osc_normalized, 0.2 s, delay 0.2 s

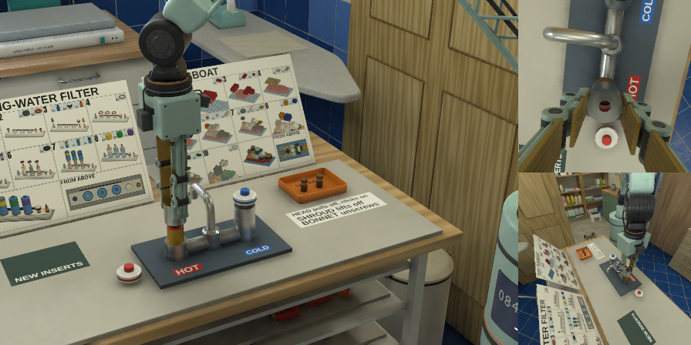R 658 -445 153, 0 0 -100, 1 100 0, 43. Camera 1171 810 886, -44 -78 -44, -87 49 1

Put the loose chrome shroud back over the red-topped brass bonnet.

[0.011, 0.004, -0.041, 0.000, 0.000, 0.000, 0.62]
